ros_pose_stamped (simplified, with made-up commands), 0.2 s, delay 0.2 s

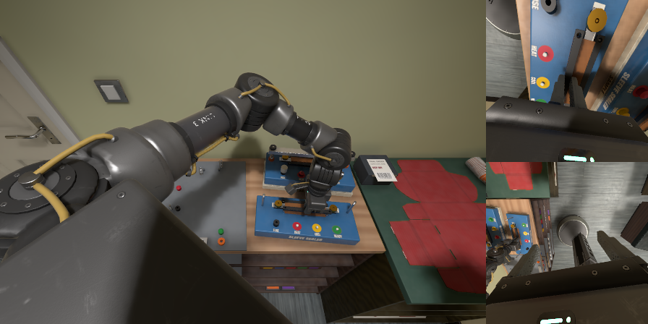R 371 -291 1365, 0 0 -100, -61 -79 0, 110. L 533 109 938, 0 0 -100, 83 55 0, 11. Head 40 49. Camera 111 49 1595, 51 42 -75, 64 -77 0
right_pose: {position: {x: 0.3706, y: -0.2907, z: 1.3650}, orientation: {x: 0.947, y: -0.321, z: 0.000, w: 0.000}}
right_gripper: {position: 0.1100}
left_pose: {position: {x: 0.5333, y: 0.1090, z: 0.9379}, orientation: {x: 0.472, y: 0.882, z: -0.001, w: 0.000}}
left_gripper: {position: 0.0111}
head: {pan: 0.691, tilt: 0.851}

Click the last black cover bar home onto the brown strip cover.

right_pose: {position: {x: 0.3703, y: -0.2899, z: 1.3652}, orientation: {x: 0.947, y: -0.321, z: 0.000, w: 0.000}}
left_pose: {position: {x: 0.5326, y: 0.1102, z: 0.9352}, orientation: {x: 0.472, y: 0.882, z: 0.000, w: 0.002}}
left_gripper: {position: 0.0073}
